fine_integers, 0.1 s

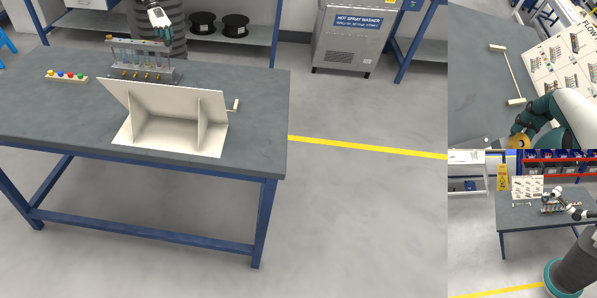R 661 -177 1043, 0 0 -100, 100 9 0, 17, tips 14 30 124, 25 61 125, 4 63 125, -10 43 56, -22 42 51. Base. Camera 1889 -591 1663, -61 35 -71, 49 87 1
66060,-17726,104258,-21186,-23127,-31,1711,1424,2979,12416,2460,6102,12469,423,6278,12538,-1007,4339,5569,-2194,4195,5060,0,0,0

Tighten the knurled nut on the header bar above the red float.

66173,-18098,104374,-22401,-22019,74,0,2824,6279,10916,2060,4502,11869,523,4478,11638,-1039,4283,5593,-2147,4176,5091,-1,-1,-3
